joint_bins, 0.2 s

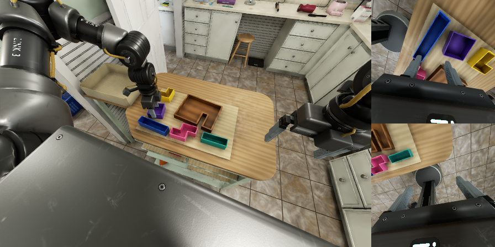R joints 125 31 -90 142 -76 32 -155, 342 -180 327, 0 0 -100, 0 -100 0, 110. L joints 113 47 -125 128 -66 1 97, 416 317 149, 1 -1 -100, 94 34 0, 58. Torso joints 810. Base. Head 23 57. Camera 114 28 633, 50 21 -84, 39 -92 0

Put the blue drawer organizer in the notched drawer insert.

129 129 128 127 128 129 127 255 109 137 126 133 130 105 80 133 127 128 128 128 128 128
